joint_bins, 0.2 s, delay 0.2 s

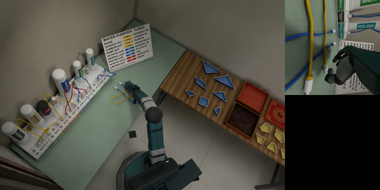R joints 18 31 108 -13 -58, 659 -221 26, 27 -63 -73, 91 41 -2, 14, tips 17 26 106, 17 67 107, 6 43 74. Torso joints 480. Base. Camera -12 351 1580, 32 -33 -89, -56 -82 11

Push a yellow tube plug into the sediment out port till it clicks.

128 131 127 126 129 37 128 128 128 128 128 128 128 128 128 128 128 128 128
